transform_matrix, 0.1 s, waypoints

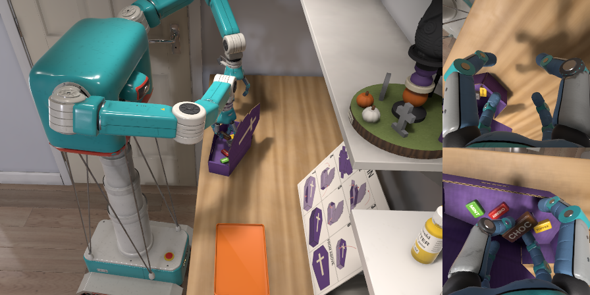R 412 65 73, 0 0 -100, 57 82 0, 19, tips 0 -11 124, 45 0 124, 0 21 126, -45 0 123. L 420 276 119, 1 0 -100, -2 100 0, 70, tips 0 42 123, 41 0 124, 0 -42 123, -42 0 123. Base. Camera 558 -1050 998, -10 74 -66, 99 14 1
right matrix: -0.822 0.569 0.001 0.412 0.569 0.822 0.003 0.065 0.001 0.003 -1.000 0.073; gripper: 0.019; thumb: 0.000 -0.011 0.124; index: 0.045 0.000 0.124; middle: 0.000 0.021 0.126; ring: -0.045 0.000 0.123
left matrix: -1.000 -0.024 0.014 0.420 -0.024 1.000 0.002 0.276 -0.015 0.002 -1.000 0.119; gripper: 0.070; thumb: 0.000 0.042 0.123; index: 0.041 0.000 0.124; middle: 0.000 -0.042 0.123; ring: -0.042 0.000 0.123
base: 0.000 0.000 0.000

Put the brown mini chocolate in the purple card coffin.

right matrix: -0.939 0.345 0.001 0.404 0.345 0.939 -0.005 0.066 -0.003 -0.004 -1.000 0.071; gripper: 0.005; thumb: 0.000 -0.010 0.123; index: 0.044 0.000 0.124; middle: 0.000 0.018 0.125
left matrix: -1.000 -0.024 0.017 0.420 -0.024 1.000 0.002 0.276 -0.017 0.001 -1.000 0.119; gripper: 0.069; middle: 0.000 -0.041 0.124
base: -0.001 0.000 0.000
